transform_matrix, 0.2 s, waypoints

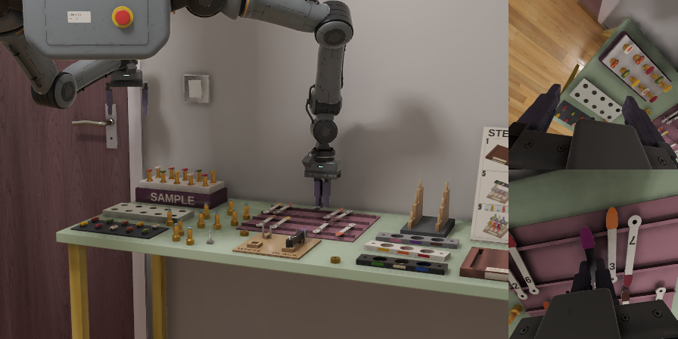R 269 -595 44, 1 0 -100, -50 -87 0, 12. L 533 -44 283, 0 0 -100, 0 -100 0, 94. Base. Camera -1977 -113 582, 97 -12 -19, -13 -99 0
right matrix: 0.867 -0.498 0.006 0.269 -0.498 -0.867 0.000 -0.595 0.006 -0.003 -1.000 0.044; gripper: 0.012
left matrix: 1.000 0.000 0.000 0.533 0.000 -1.000 0.000 -0.044 0.000 0.000 -1.000 0.283; gripper: 0.094
base: 0.000 0.000 0.000

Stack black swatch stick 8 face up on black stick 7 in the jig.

right matrix: 0.867 -0.499 0.004 0.238 -0.499 -0.867 0.001 -0.582 0.003 -0.003 -1.000 0.066; gripper: 0.008
left matrix: 1.000 0.001 0.000 0.533 0.001 -1.000 0.000 -0.044 0.000 0.000 -1.000 0.283
base: 0.000 0.000 -0.001
